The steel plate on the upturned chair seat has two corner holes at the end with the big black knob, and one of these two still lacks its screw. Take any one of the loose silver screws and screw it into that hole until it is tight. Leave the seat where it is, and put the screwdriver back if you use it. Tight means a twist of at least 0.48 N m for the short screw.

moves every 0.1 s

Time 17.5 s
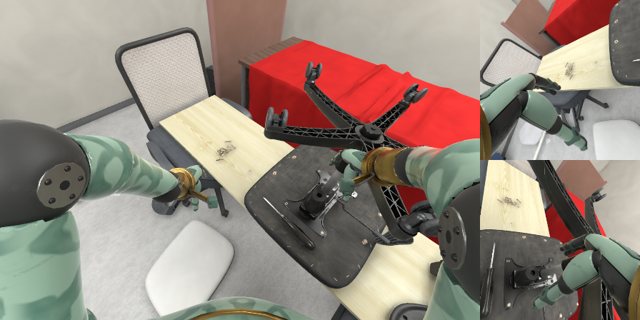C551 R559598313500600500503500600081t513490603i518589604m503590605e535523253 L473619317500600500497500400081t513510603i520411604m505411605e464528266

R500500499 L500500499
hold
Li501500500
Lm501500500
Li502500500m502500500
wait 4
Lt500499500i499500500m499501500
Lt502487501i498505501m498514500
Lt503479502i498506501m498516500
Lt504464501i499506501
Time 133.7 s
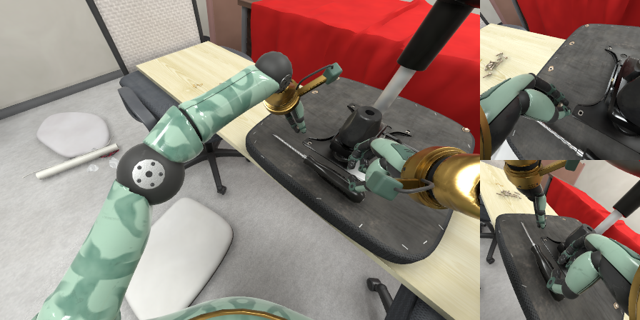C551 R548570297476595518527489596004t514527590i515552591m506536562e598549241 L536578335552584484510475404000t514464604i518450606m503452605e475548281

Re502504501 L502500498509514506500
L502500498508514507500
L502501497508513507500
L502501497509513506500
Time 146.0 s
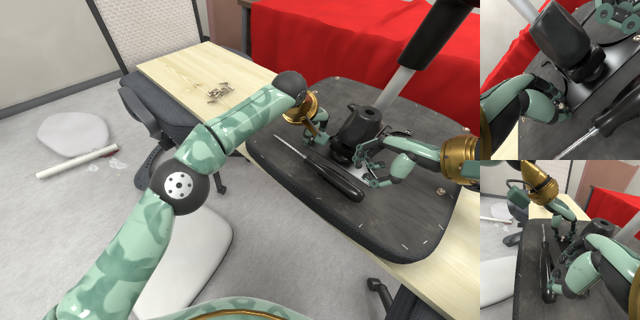C551 R555575301449586493485500599004t514527590i515552591m506536562e604566239 L542586332506600502426506433013t513468605i517441606m504443605e482555281

Lm500497501
hold
L498500498
L498500499t500501500m499497501
L498499499
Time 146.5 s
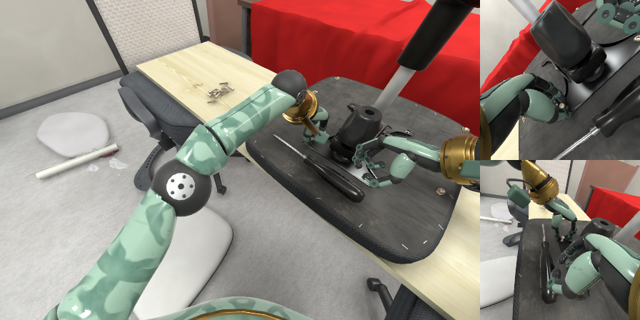C551 R555575301449586493485500599004t514527590i515552591m506536562e604566239 L542585333506600502426506433013t513467605i517441606m503442606e482555281

Li500499500m499498500
L498499498t501500500
Lm501501500
hold
Lt500499500m501502500
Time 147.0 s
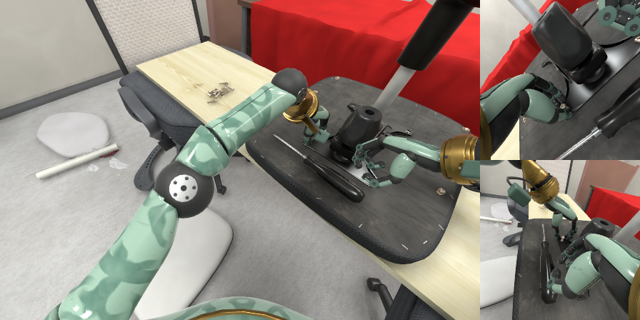C551 R555575301449586493485500599004t514527590i515552591m506536562e604566239 L542585333506600502426506433014t514468605i517440606m504441606e483555280

Rt500502502i501498501m500498500
Rm499500502
hold
Rt500502502i501498501 Lt500501500
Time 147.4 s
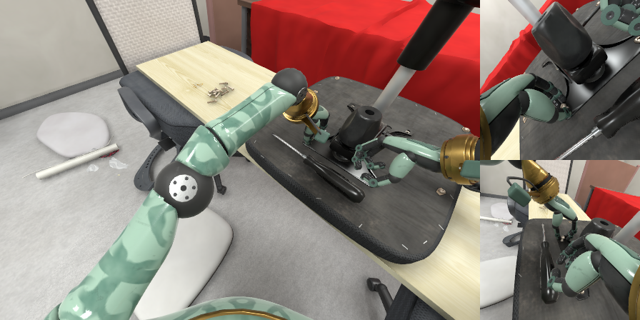C551 R555575301449586493485500599002t514529592i516550592m505536563e604566239 L542585333506600502426506433013t514467605i517440606m504442606e483555280

Rm500501502
Rm500501502
Rt500501501i501498500m500501502 Lt500499500
Rt500501501m500501502
Rt500501501m500501502 Lt500499500
Rt500501501i501498500m500501502 Lt500501500
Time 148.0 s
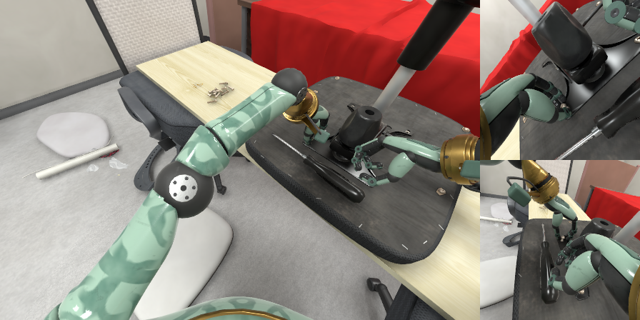C551 R555575301449586493485500599000t515531594i518548593m505538567e604566239 L542585333506600502426506433013t514467605i517440606m504442606e483555280

Rt500501501m500501502
Rt500501501i500498500m500501502
Rt500501501m500501502 Lt500500499
Rt498511502i499491500m500499506 Lt500499500
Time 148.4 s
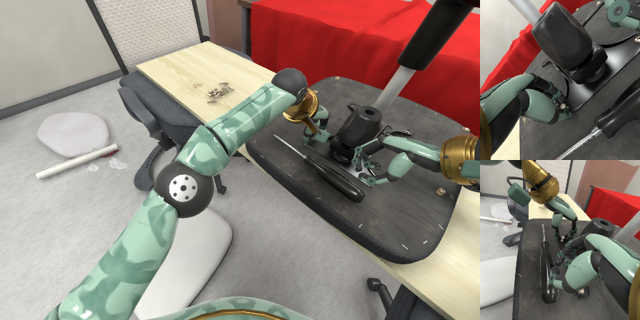C551 R555575301449586493485500599000t515532596i518545593m505539569e604566239 L542585333506600502426506433014t514468604i517440606m504442606e483555280

Rt497511502m500499506
Rt497509502i499493501m500499506 L497500497
Rt499506501i500497502m500499506 L496498497
Rt499504501i500498502m500500506 L496497497
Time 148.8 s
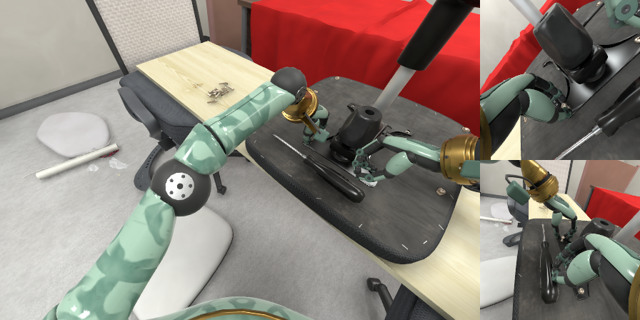C551 R555575301449586493485500599000t511536600i517543597m505537576e604566239 L542584333506600502426506433013t514467605i517440606m504442606e482555280

Rt499503501i500499503m500500506 L497494496501500499500
Rt500502501i500501503m500500506 L495490497502500498500
Rt500501501i500502503m500500506 L486484502504500495500
R498500500500500499500t500501501i500503503m499501506 L476481505506502492500e457488511
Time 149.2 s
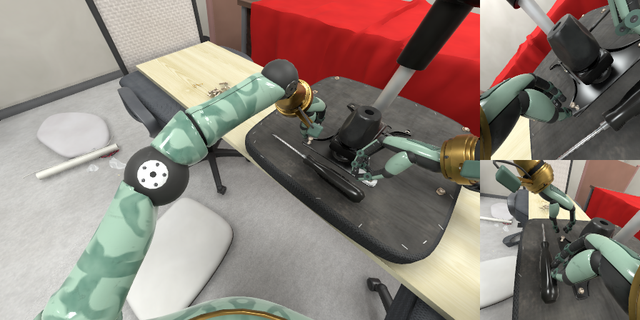C551 R555575301449586493485500599000t511535603i518545602m505538585e603566239 L538579334511599507426513434013t514467605i517440606m504442606e475550282

R494499503500502496500i500504503m499501506 L469485508506504491500
R489498507501505493500i500504503m500501506 L466492511505505491500
R484497512502507490500m500501506 L466496513504505492500
R481497515502509488500t499502499m500502506 L467496514503505492500
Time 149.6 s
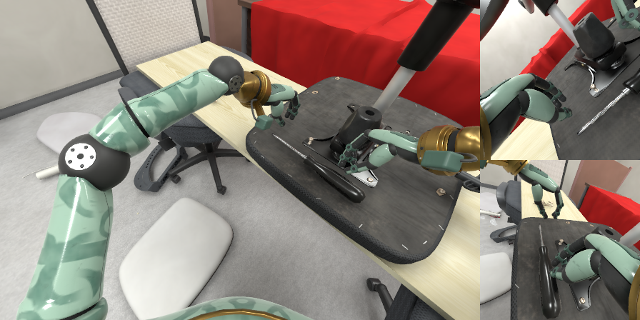C551 R550575305459591498493500600000t512535604i518550606m504539591e602561243 L524575339525596513424528441013t514467605i517440606m504442606e456550286

R480497517502510487500m500502506 L467496514503506492500
R481498519502510487500m500503506 L466496514504506493500
R484499521501509488500m500503506 L466496515504505493500
R488501522500507488500m500504506 L468496514503505493500
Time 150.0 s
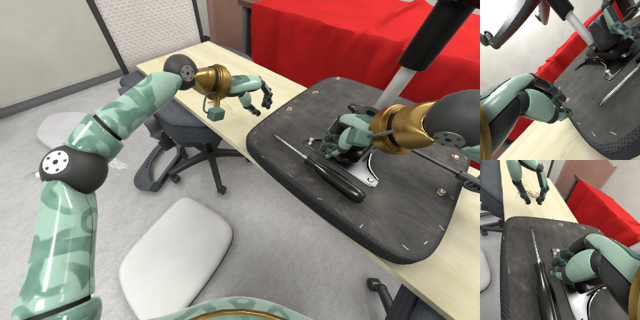C551 R544574315478598503507498600000t512536604i518550606m504541597e594548253 L510573346537591515423540450013t514467605i517440606m504442606e445556287

R492503524499506489500m499504506 L473496511503505494500
R495504525498506491500m499505506 L478497508503504495500
R498505525498505492500m499505505 L485498505502502496500
R499506524498504492500m500504504 L490499503501501498500
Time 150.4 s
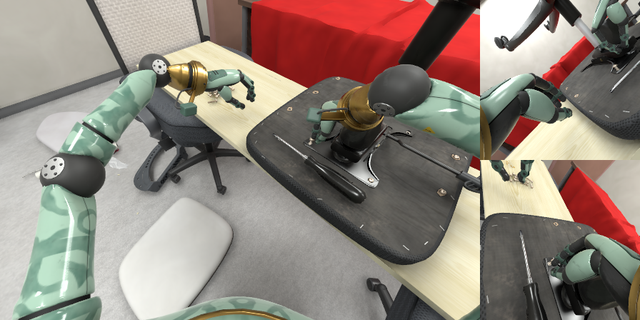C551 R542576325491600501514500599000t511536603i518550606m503545603e583541262 L503572350544588516424547455013t514467605i517440606m504442606e441560288

R500507519499502493500
R502507514500501495500 L499500499
R503505509500500497500
R502504505500500498500
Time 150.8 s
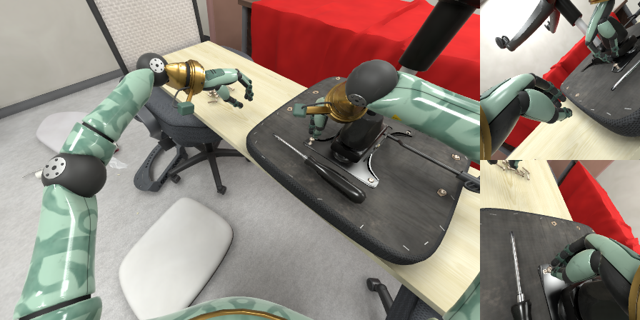C551 R543579332499600500517501599000t510537603i518550606m504548606e578541267 L502571350545588516424547455013t514467605i517440606m504442606e441560288

R501502502
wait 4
R500500499 L500500498
L501500498
hold
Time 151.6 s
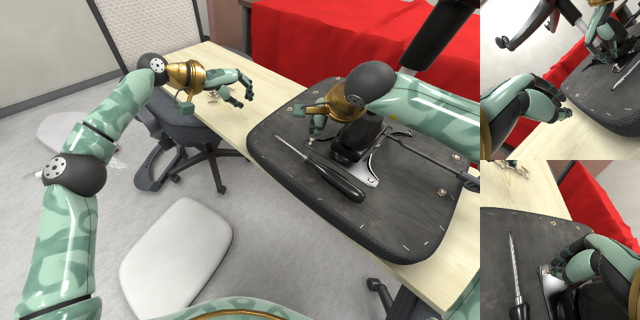C551 R544579332500600500517500599000t510537603i518550606m504548606e577541267 L502571350545588516424547455013t514467605i517440606m504442606e442560288

hold
hold
R500502499501499500500
R500504499502498500500
R500505498503497500500
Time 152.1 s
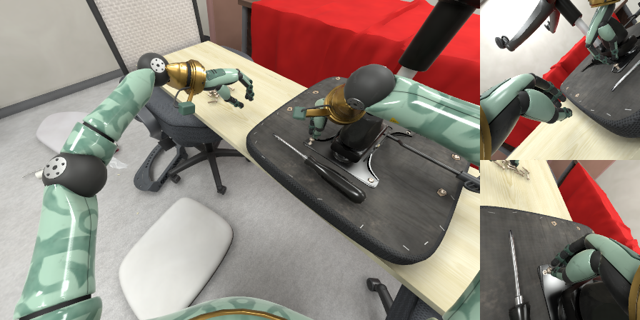C551 R544580333500600501515499599000t510537603i518550606m504548606e578542267 L502571350545588516424547455013t514467605i517440606m504442606e442560288

R500506498503497499500
R500505499503498499500
R500503499502499500500
R499502498
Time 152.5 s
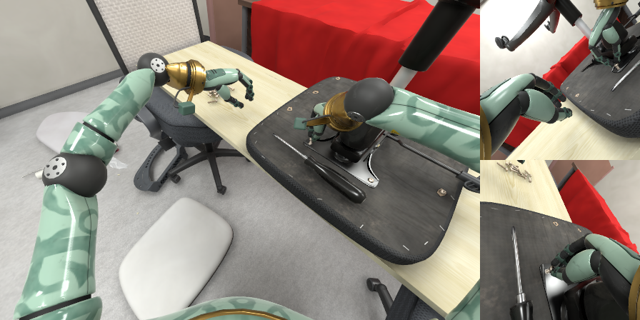C551 R544582332501600505512495599000t510537603i518550606m504548606e580543266 L502571350545588516424547455013t514467605i517440606m504442606e442560288

R499502499
hold
Rm500500499
hold
Rm500499499
